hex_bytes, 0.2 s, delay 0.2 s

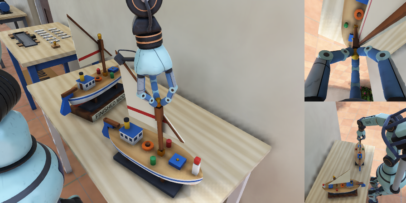R 12 313 461, 12 99 -5, 77 -6 63, 10, tips 0 -12 144, 11 6 144, -12 7 145. Base. Camera 614, -1 57 82, 100 1 0

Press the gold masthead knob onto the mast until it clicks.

80880981D800800800D31800800800800800800800800800800800800
